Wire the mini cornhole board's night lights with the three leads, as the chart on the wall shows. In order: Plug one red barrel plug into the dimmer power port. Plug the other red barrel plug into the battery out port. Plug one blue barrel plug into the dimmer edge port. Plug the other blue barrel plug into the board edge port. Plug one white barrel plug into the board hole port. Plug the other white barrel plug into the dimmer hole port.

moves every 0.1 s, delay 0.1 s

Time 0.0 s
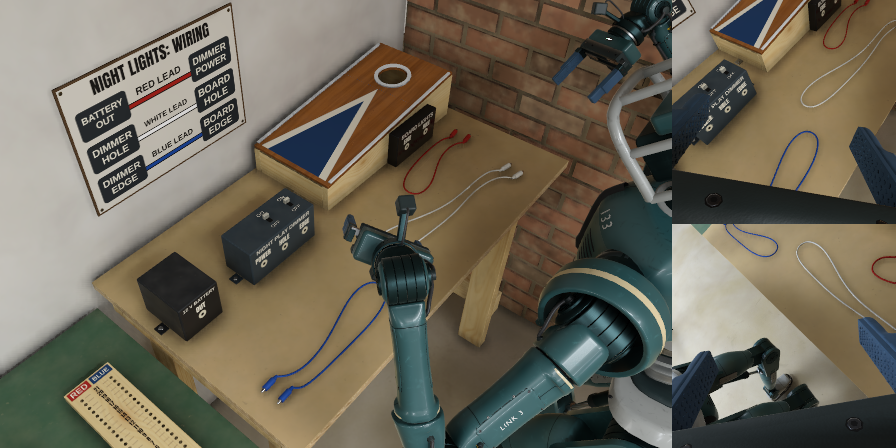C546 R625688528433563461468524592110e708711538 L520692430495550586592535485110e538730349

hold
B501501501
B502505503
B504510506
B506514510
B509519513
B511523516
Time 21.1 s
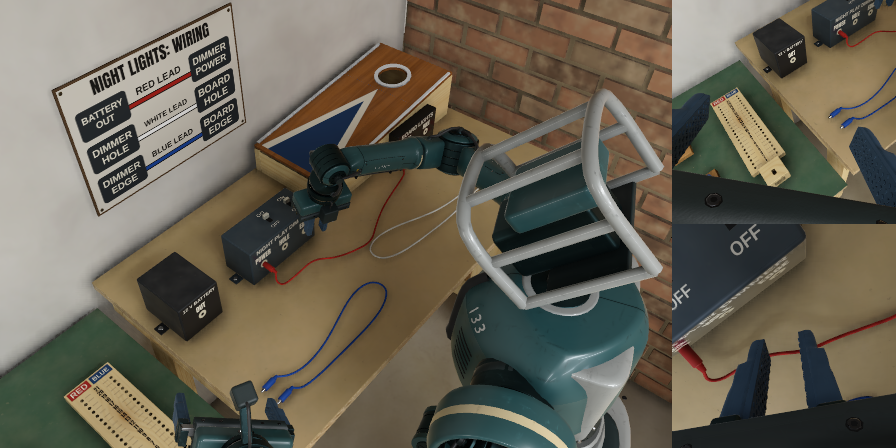C546 R495746491485597519592507539024e569712510 L464692353469550581593535514110e506730281

R537500545503516503500
R537500545503516503500
R538499545503516503500
R538499545504517502500
R538499544504517502500
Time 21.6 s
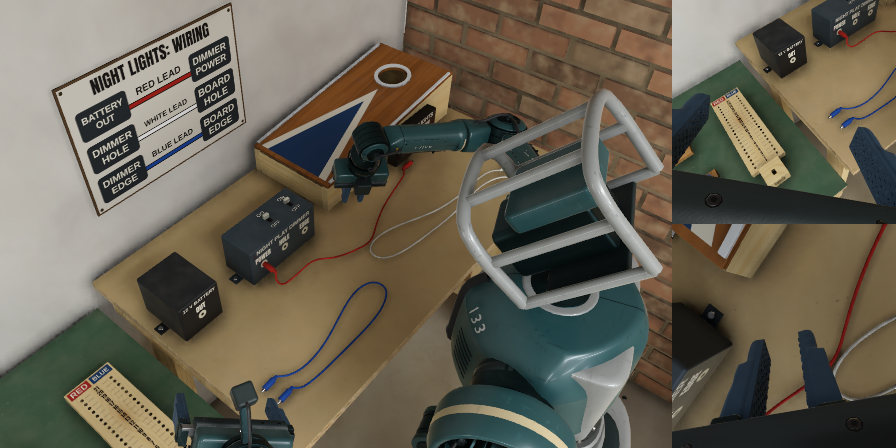C546 R513746512486595528598511513024e590708515 L464692353469550581593535514110e506730281

R538500544504516502500
R539499545504516502500
R539499545504517501500
R539499544504517501500
R538500544505516501500
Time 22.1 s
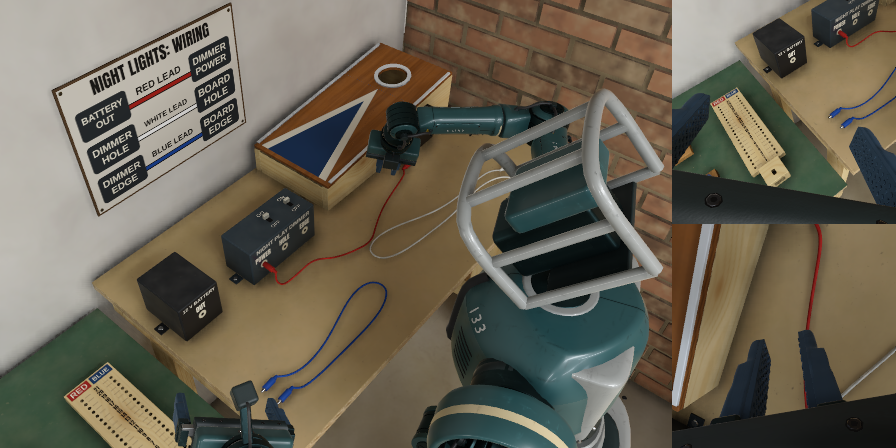C546 R535745538494592539597515481024e614699514 L464692353469550581593535514110e506730281

R534504543505516501500
R529509540505516500500
R519516533504515500500
R510519526504512500500
R503518517503509500500
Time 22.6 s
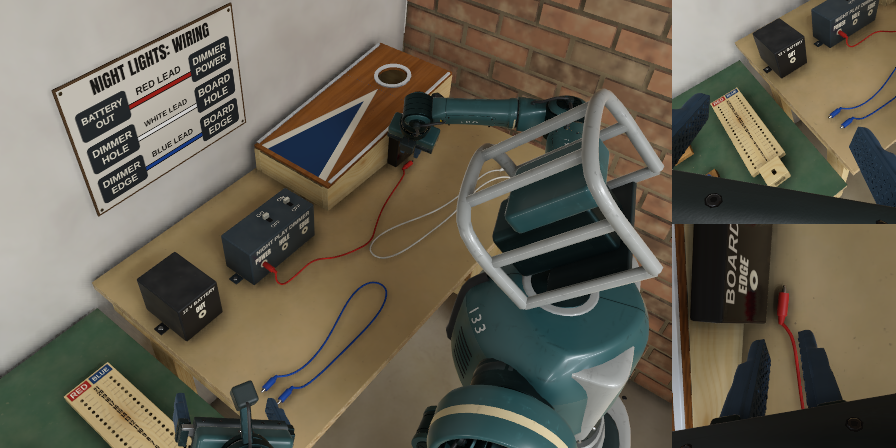C546 R548750557504589546589518458024e619696513 L465692353469550581593535514110e506730281

R499514509502506500500
R498508504
hold
hold
hold
R501504501501502501500
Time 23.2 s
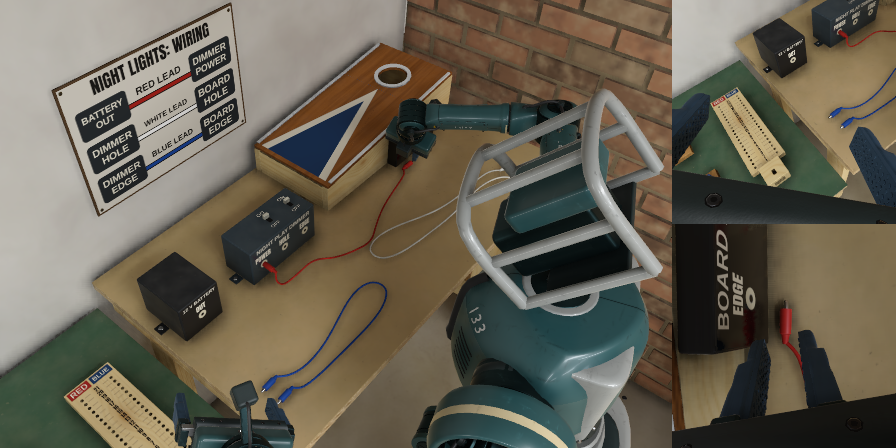C546 R548755560507588547586519452024e616699514 L464692353469550581593535514110e506730281

R501510504501505502500
R502518507501508503500
R502522509502509503500
R502523508502507503500
R501519507501504502500
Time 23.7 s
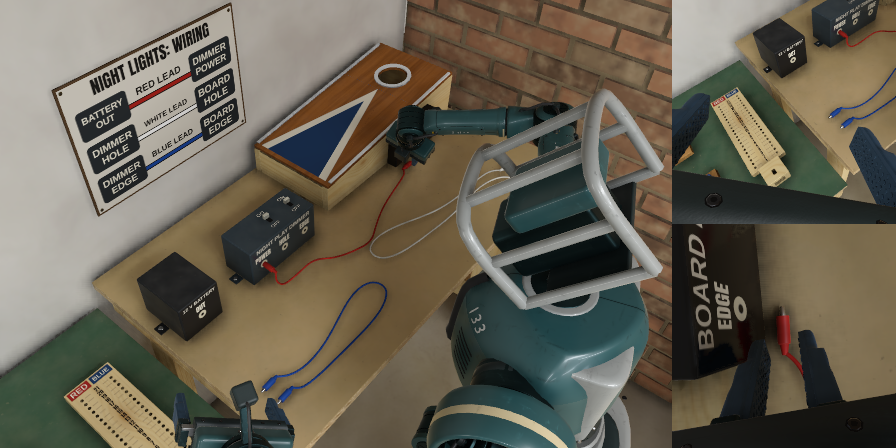C546 R549763563509587549579523443024e614702514 L464692353469550581593535514110e506730281

R501513505
R501507502500500500494
R506503498500500499500
R511502494498500498500
R514503491495500494500
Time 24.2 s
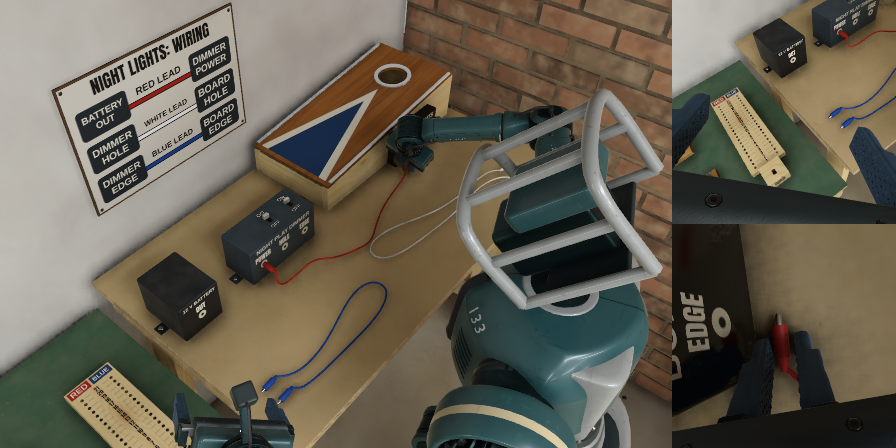C546 R551768565510587549577524441018e614702514 L464692353469550581593535514110e506730281

R515503491492500489500
R512502492491500487500
R509502494491500488500
R505501497494500493500
R502500499
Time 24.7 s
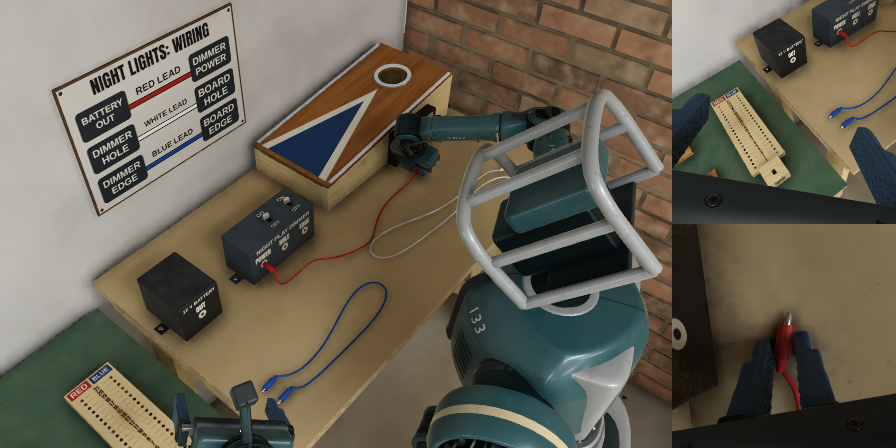C546 R557769560526590536580501439018e611704515 L464692353469550581593535514110e506730281

hold
R500500500501500500482
hold
hold
hold
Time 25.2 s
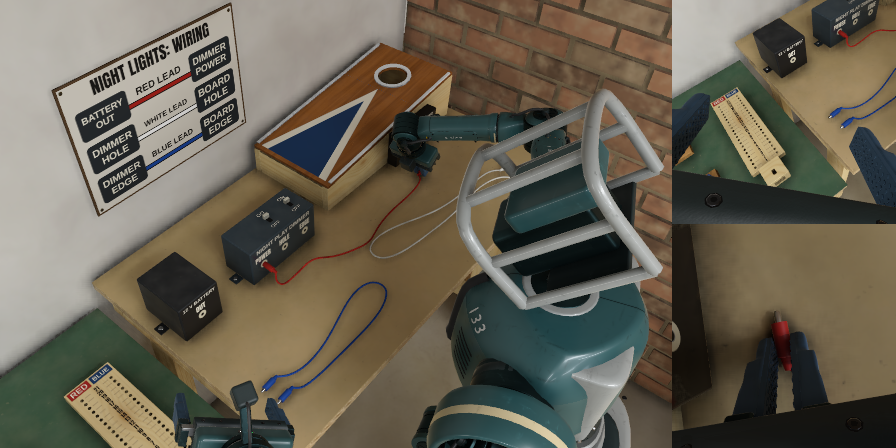C546 R557769560527590536580500440011e611704515 L464692353469550581593535514110e506730281

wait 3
R499494499
R496487497500498500500
R491477492500495500500
R487470486500493500500
R480469477500490500500
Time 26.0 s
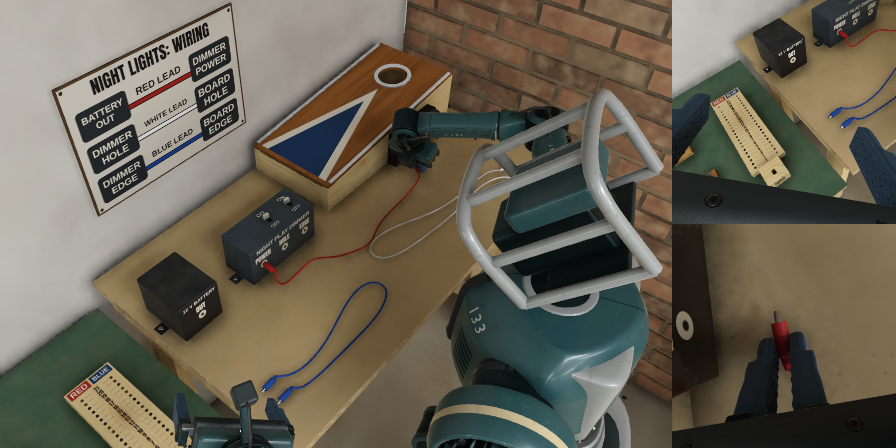C546 R554762558525589537582501443011e611703515 L464692353469550581593535514110e506730281

R473474470500488500500
R468483464500487500500
R465491460500486500500e480508502
R463497457500486500500e475510502
R462500456499486500500e470512501
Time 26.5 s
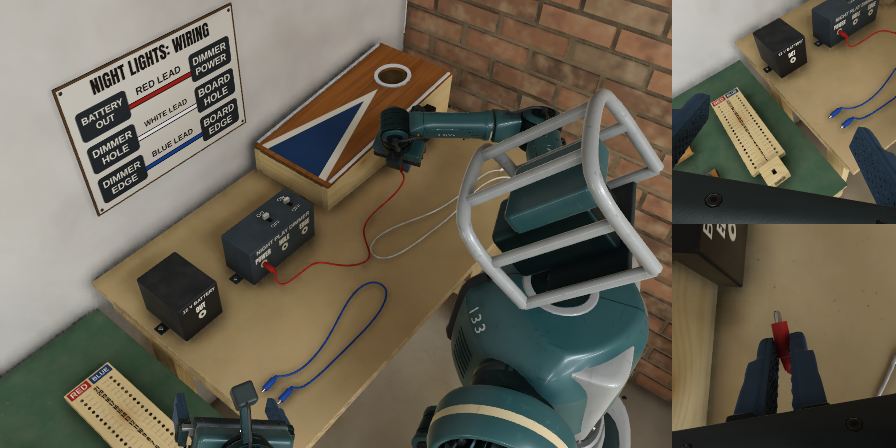C546 R539752540516589542593500464011e604705516 L464692353469550581593535514110e506730281

R462501456499486500500e468513500
R462501456500486500500
R462501455500486500500
R462501455500486500500
R462501455499486500500e460504493
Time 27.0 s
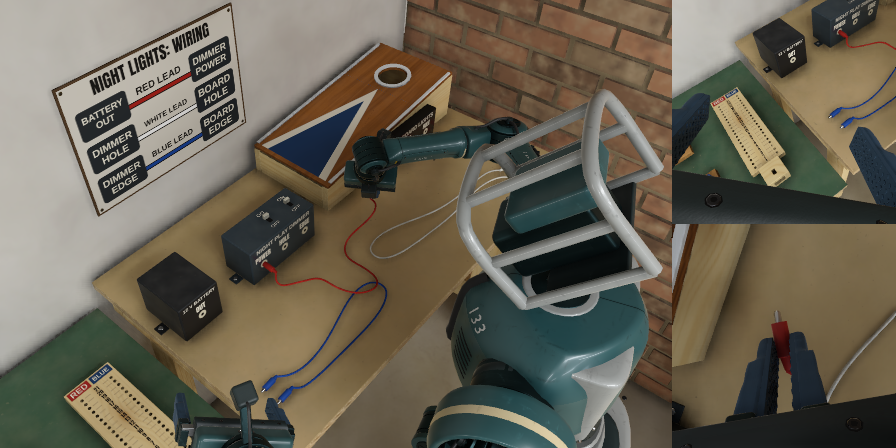C546 R521752519506589545599500486011e589711515 L464692353469550581593535514110e506730281

R462501456500486500500e458495492
R462500456500486500500e458489491
R463501455499486500500e459490488
R463501455499486500500e459494484
R462501455500486501500e460492482
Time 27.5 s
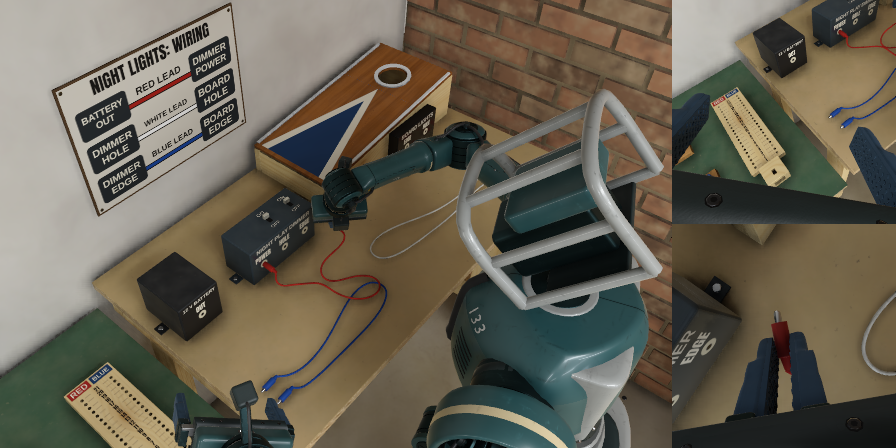C546 R498753493494590544599499515011e562709508 L464692353469550581593535514110e506730281

R462501456500486501500e461494479
R462500455500486500500e461496475
R463501455500486500500
R462501455500485501500
R462501455500485501500
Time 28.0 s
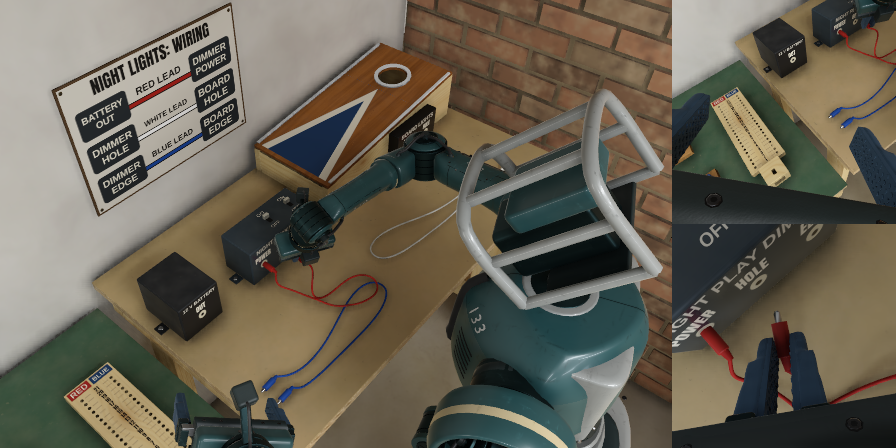C546 R478753469483589541592500540011e542707494 L464692353469550581593535514110e506730281

R462500455500486500500
R463500455500486500500
R463501455500486501500
R463502457500486501500
R463504461500486500500
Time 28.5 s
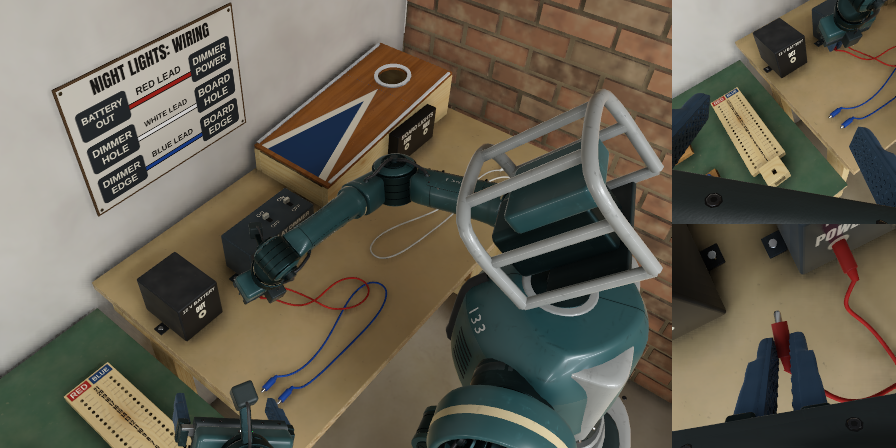C546 R460754447474589536580499560011e529707478 L464692353469550581593535514110e506730281

R467508472500487500500
R473511483499489501500
R481511494499492501500
R489509501500495501500
R495506503
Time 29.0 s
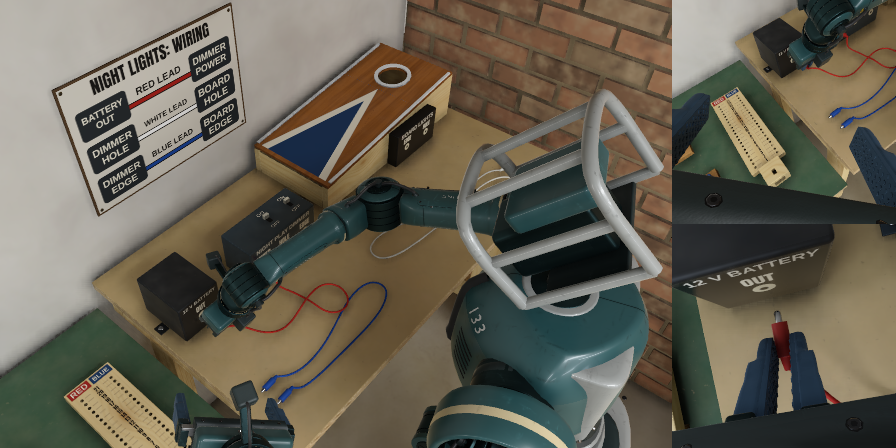C546 R444758434467590529566500575011e522707463 L464692353469550581593535514110e506730281

R498502502500499500500
hold
R500500500
hold
R496500502500502500500
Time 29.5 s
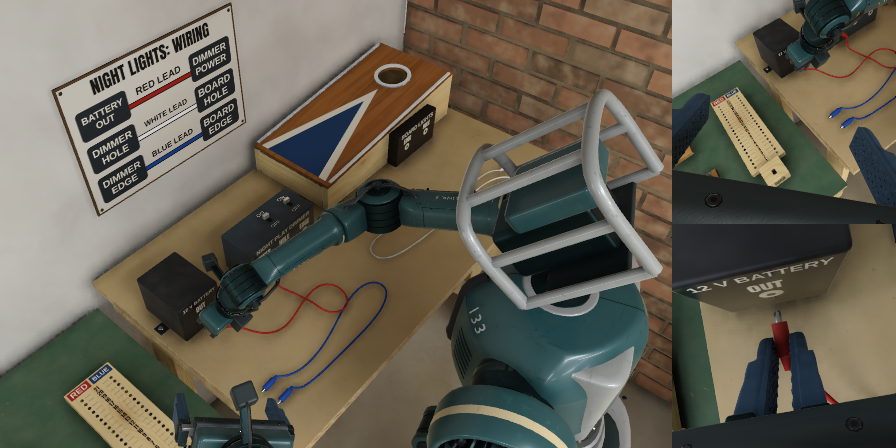C546 R443760434466590529564500577011e522708463 L464692353469550581593535514110e506730281

R492500505500503500500
R491500506500503500500
R492500505
R493499506
R492499508
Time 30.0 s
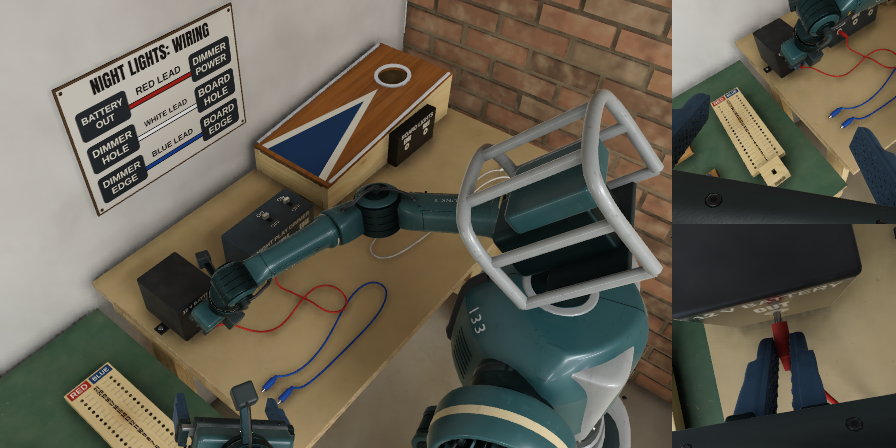C546 R440760436467590529567500575011e521708460 L465692353469550581593535514110e506730281

R491499509
R490499510
R495500506
R501499501
R502499500
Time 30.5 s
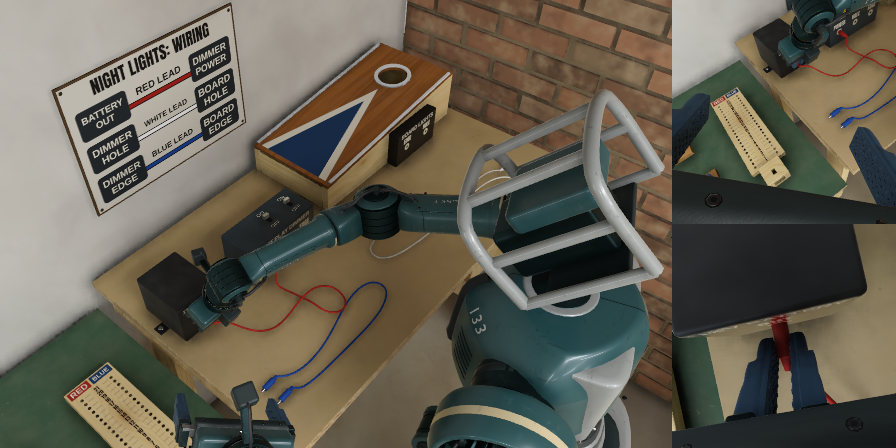C546 R438760438467590529566500575011e521707459 L464692353469550581593535514110e506730281

R502499500501500501500
hold
hold
R501498500500500500519
R500497499
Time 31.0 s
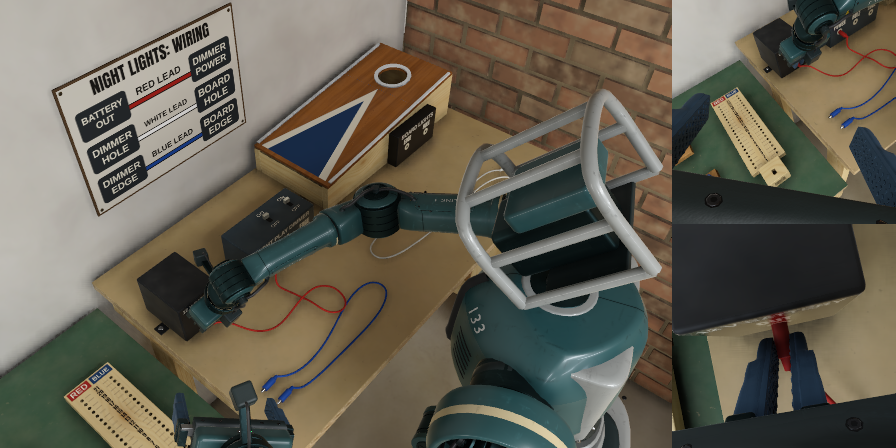C546 R438760438466589529566500575013e521707460 L464692353469550581593535514110e506730281

R501494499500499500500
R502493498500497500500
R506489495500492499500
R511486490500485499500
R519486484499477499500
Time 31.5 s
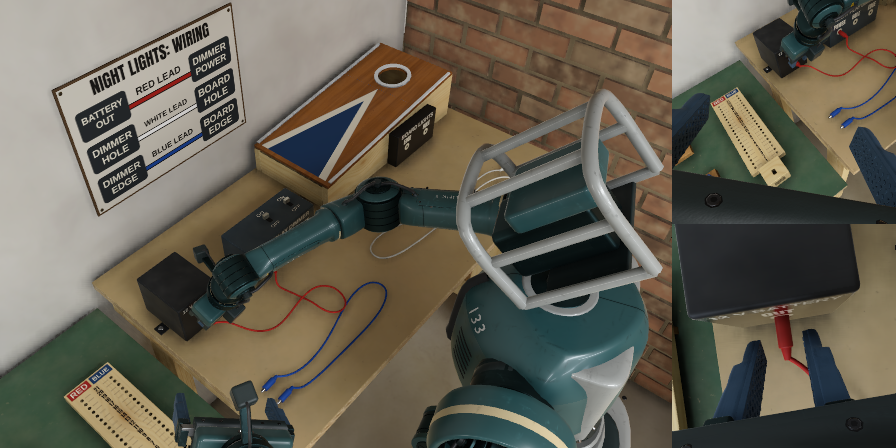C546 R441755435463590525556500583030e522705464 L464692353469550581593535514110e506730281

R525489480499472499500
R531494477500468498500
R534497475500466498500
R536499474500466498500
R536500474500466498500
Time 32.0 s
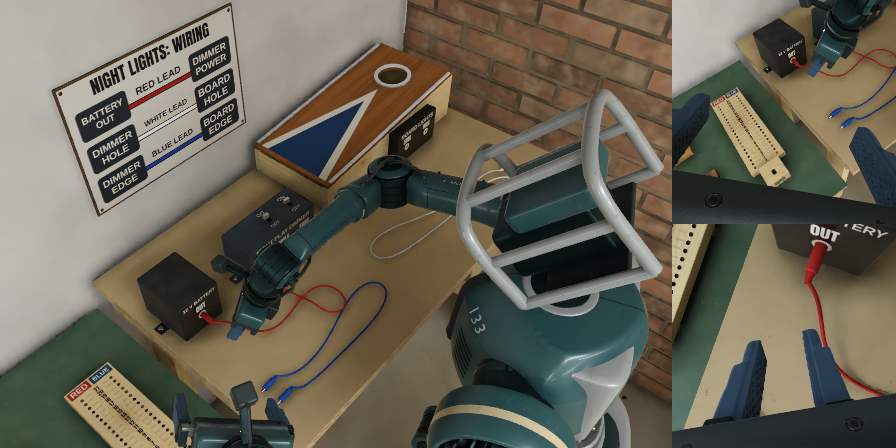C546 R457751423457590501502500600030e529705479 L464692353469550581593535514110e506730281

R537500474500466498500
R537500474500466497500
R536501475500466497500
R533504476500466498500
R526507479500470499500
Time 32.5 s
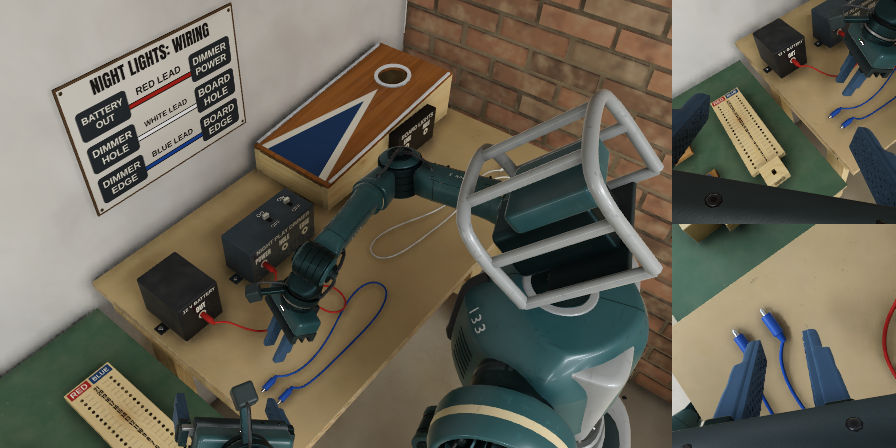C546 R475751410466591477443499582030e534707486 L464692353469550581593535514110e506730281

R518510484500474499500
R509510489500481499500
R503509494500489499500
R500506497500495499500
R500502499500498500500
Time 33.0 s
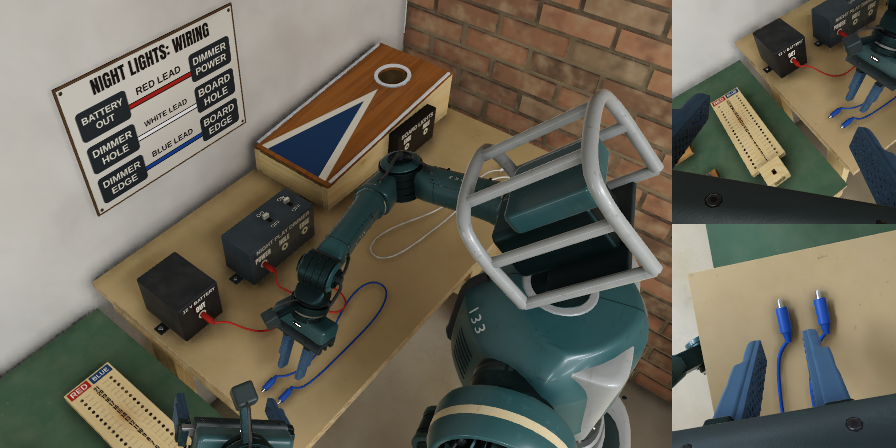C546 R480755405475592469421500562030e534709485 L464692353469550581593535514110e506730281

hold
hold
R498505499
R496511497500501500500
R495518495
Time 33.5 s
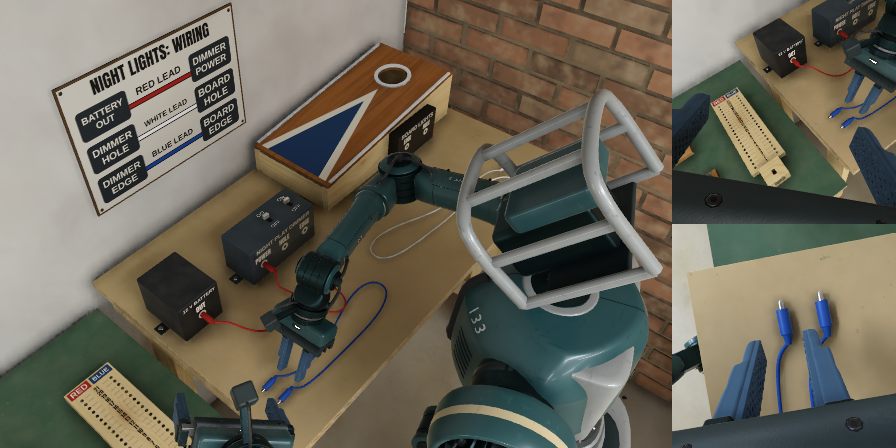C546 R480757404475592468421500561030e534710485 L465692353469550581593535514110e506730281

R493523494500501500500
R494524494500501500500
R495521495
R497514497
R498508498500500500470
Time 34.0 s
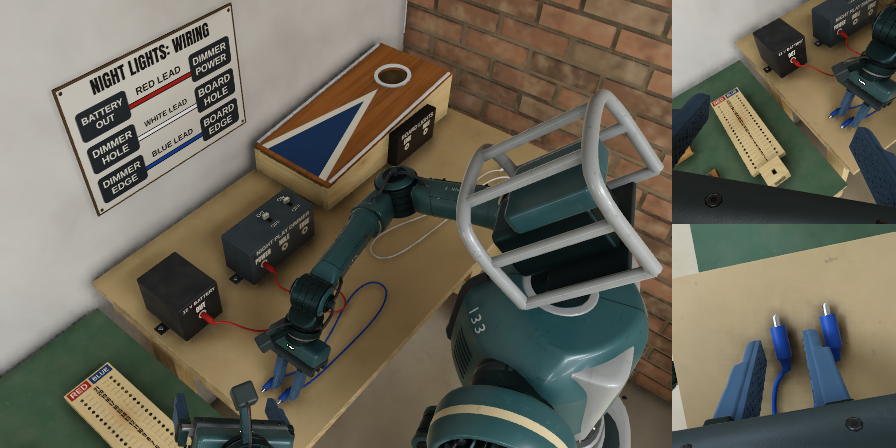C546 R477768401475592469422500562030e533715481 L464692353469550581593535514110e506730281

hold
R500502499
hold
hold
hold
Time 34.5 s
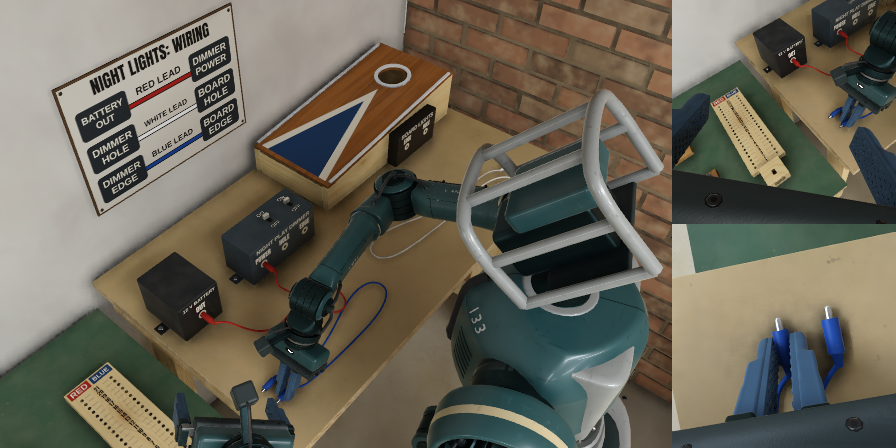C546 R476769401475592469422500562011e532716480 L465692353469550581593535514110e506730281

R501493502500502500500
R501484506500504500500
R501471515500510500500
R504465525500517500500
R506468537500522500500
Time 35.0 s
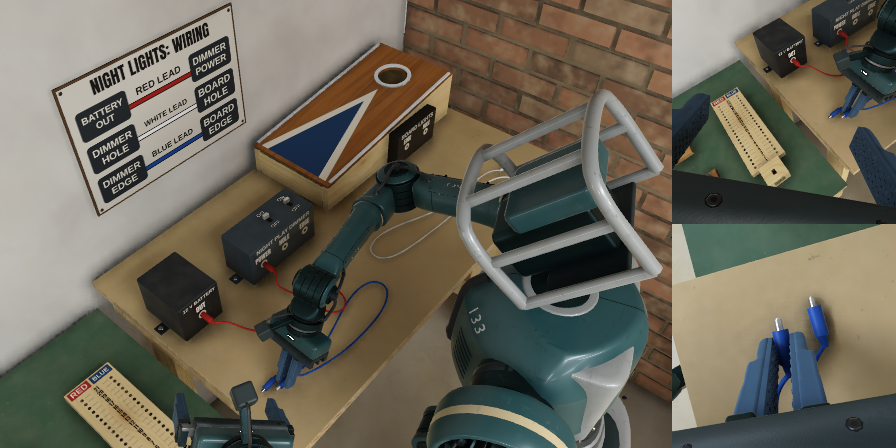C546 R477759407471592473432500573011e534711485 L464692353469550581593535514110e506730281

R508478546500525500500
R509489552500526500500e526490530
R510497556500526499500e530493530
R511501558500526499500
R512502559501526500500
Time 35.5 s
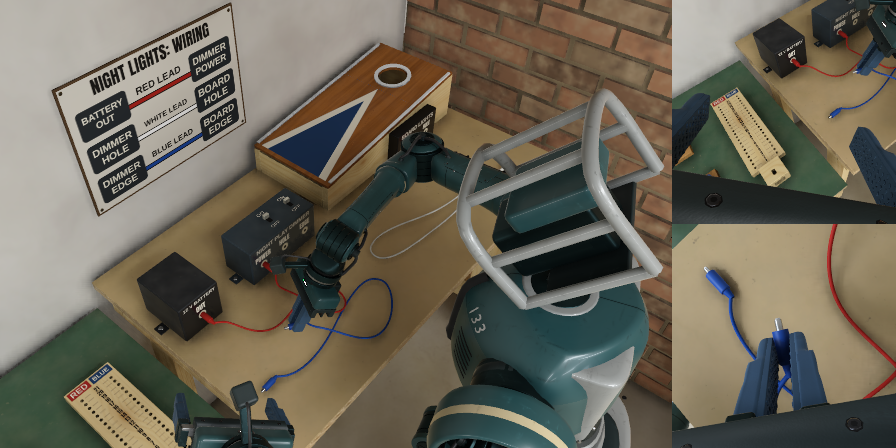C546 R482753432462592487468501595011e545707497 L464692353469550581593535514110e506730281

R512502559501527500500
R512501559500527500500
R512502559500526500500
R513502558500526500500e531495514
R513502559501526500500e530495512
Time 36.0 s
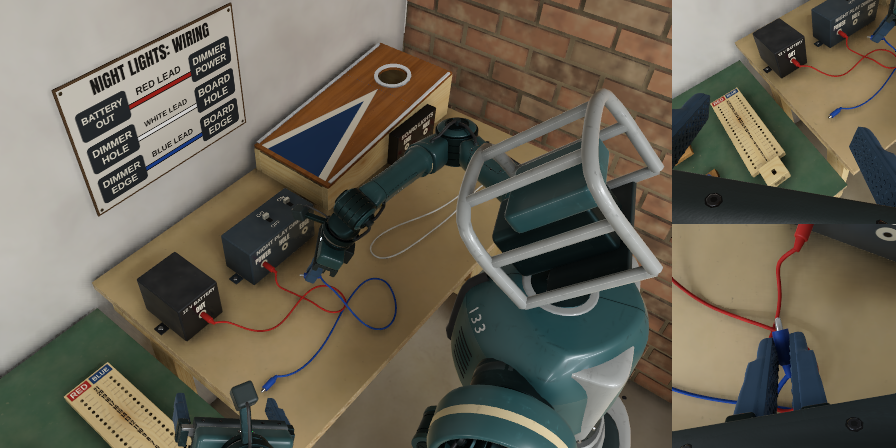C546 R490754466461592508521501598011e567706511 L465692353469550581593535514110e506730281

R512502558501526500500e528496510
R507507552500525499500e517499505
R501511544500524500500e508501502
R497513530501518500500
R495512517501511500500
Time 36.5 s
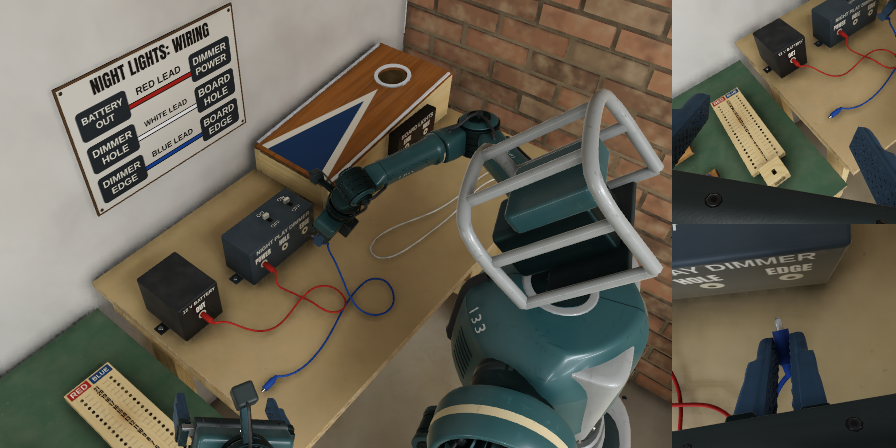C546 R492758491468592524560500580011e576706514 L464692353469550581593535514110e506730281

R496507507500505500500
R498503502500502500500
hold
hold
R496499503500501500500
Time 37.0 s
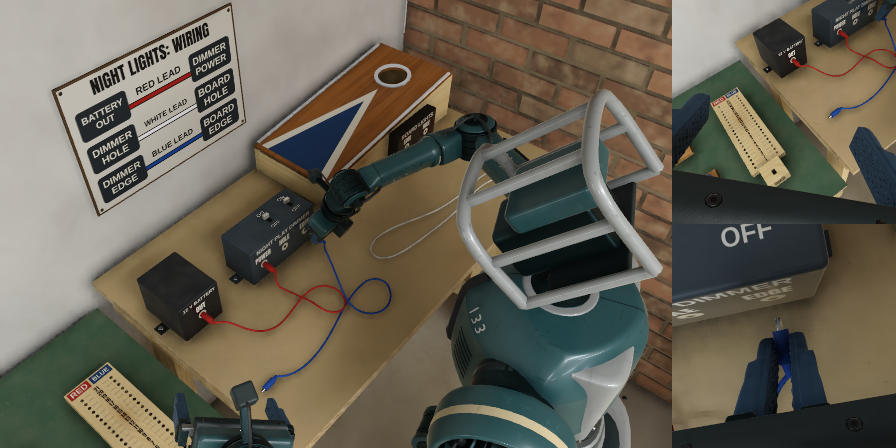C546 R491760493470592526564500576011e574707513 L464692353469550581593535514110e506730281

R492498506500502500500
R491498507
R493500506
R493500506
R492499507
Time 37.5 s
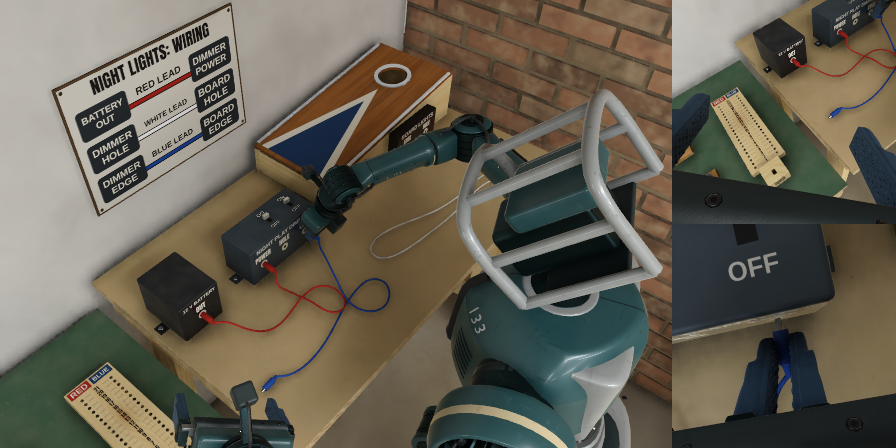C546 R488760496471592526566500575011e572707512 L465692353469550581593535514110e506730281

R491499509
R490499509
R495499505
R501499500
R501499499
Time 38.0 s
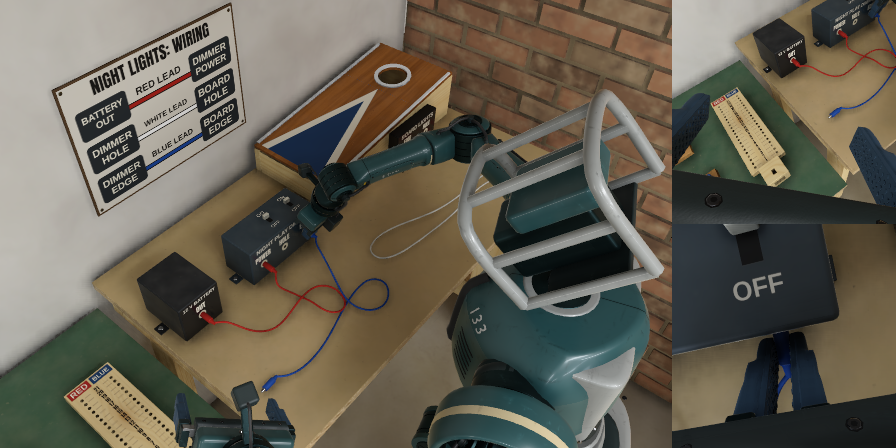C546 R486760497471592526566500575011e571707512 L464692353469550581593535514110e506730281

R501499499
hold
hold
R501498500500500500519
R500497500
R501493499500499500500
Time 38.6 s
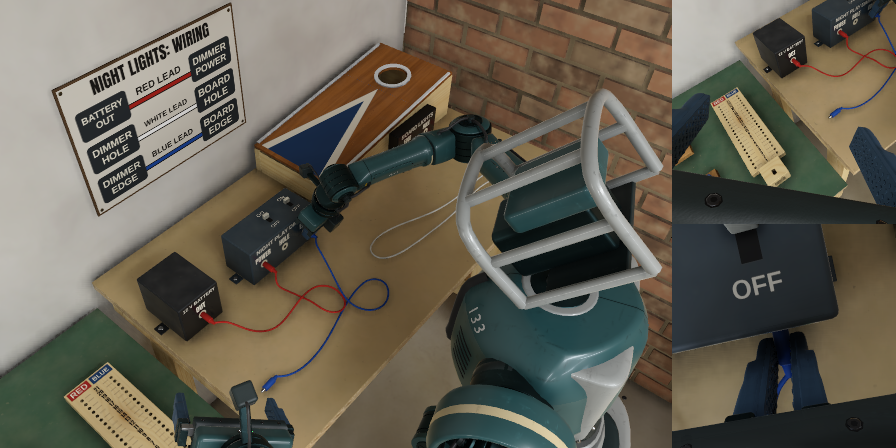C546 R487759497470592526566500575020e572707512 L464692353469550581593535514110e506730281

R502492496500497500500
R502488490500493500500
R501485481500487500500
R497486468500480500500
R494489456500475500500
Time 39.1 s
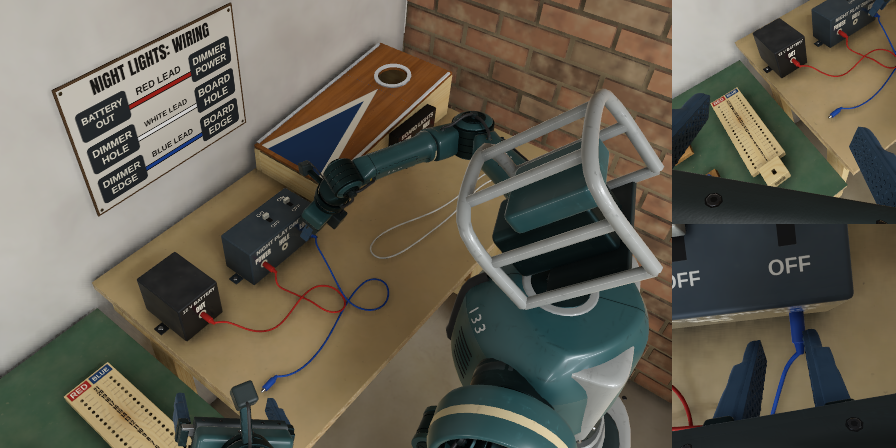C546 R487753491466592522554500584030e572705513 L465692353469550581593535514110e506730281

R491494447500473500500
R490497443500471500500e477499491
R489499442500471500500e474499489
R489499442500471501500e473500487
R489500441499471501500
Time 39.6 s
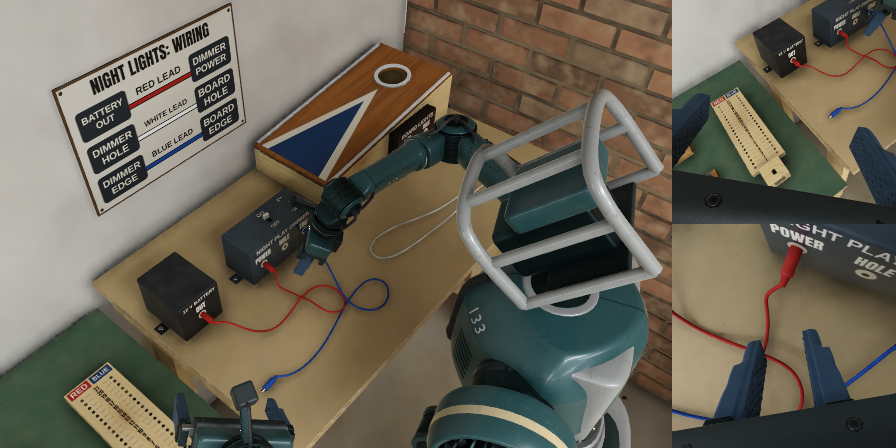C546 R482751462460592503506499600030e563705509 L464692353469550581593535514110e506730281

R489499441499471500500
R490499442500471500500
R490499443500471500500
R491501443499471500500
R491502445499471500500
